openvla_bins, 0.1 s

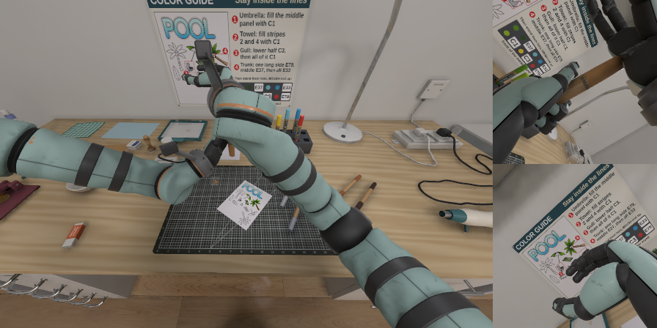R -105 -184 339, -86 -34 38, 51 -60 62, 32, tips 13 17 104, 20 61 105, 5 62 106. L 9 -75 360, 94 -23 -26, -4 66 -75, 0, tips 55 -80 66, 19 -39 47, 4 -38 44. Base. Head 0 23. Camera 431, 0 -72 -69

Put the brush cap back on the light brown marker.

135 131 124 128 128 128 100 128 128 128 128 128 128 128 128 128 128 129 129 128 129 127 0 128 128 128 128 128 128 128 128 128 128 128 128 128 128
